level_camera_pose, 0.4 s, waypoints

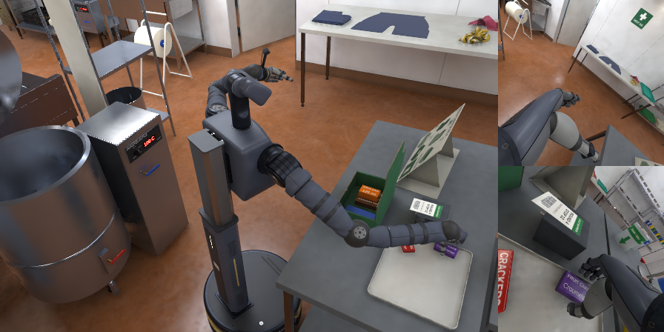R 666 1250 964, 8 100 -2, 65 -4 76, 62, tips 15 9 125, 21 86 126, 4 85 125, -12 85 122, -27 83 111. L 113 862 1707, 88 46 12, 23 -19 -95, 96, tips 15 12 123, 21 -106 124, 4 -106 125, -13 -107 122, -28 -104 102. Base. Camera 2104, -5 63 77, 100 8 0
R667812491508600498565496576062t500500500i500500500m500500500r500500500l500500500 L528716677588546512523481405096t500500500i500500500m500500500r500500500l500500500 B500500500

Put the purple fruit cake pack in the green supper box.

R663814487508600498565496576058i500498500m500499500l499503498
